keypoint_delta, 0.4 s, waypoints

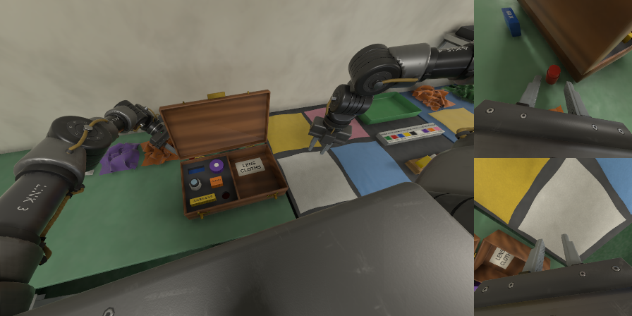R 296 464 358, 0 100 0, 91 0 -42, 32. L -243 557 426, 71 62 -33, -42 0 -91, 43. Base. Camera 610, 0 83 56, 100 0 0

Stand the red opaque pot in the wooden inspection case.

R500500500 L529520488500500499501500499 B500500500
